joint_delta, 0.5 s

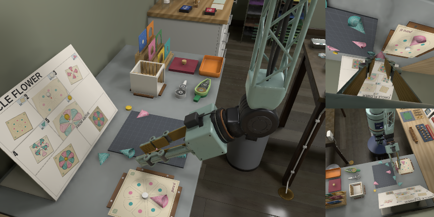R joints -3 47 134 -3 -55 0, 848 56 71, 81 8 -58, -10 100 0, 38. Torso joints 152. Camera 656 559 666, 22 -75 -62, -96 -28 1

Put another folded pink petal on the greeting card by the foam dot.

R382520451679530493495
